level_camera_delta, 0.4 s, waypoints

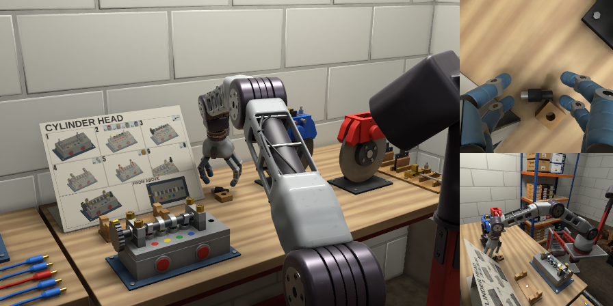R -29 541 1444, 7 96 25, 96 1 -28, 65, tips 18 -41 146, 18 41 147, -18 41 146, -18 -41 147. Base. Camera 591, 0 30 95, 100 1 0

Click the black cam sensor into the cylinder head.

R501528498500500500490t500505500i500495500m500495500r500505500 B500500500
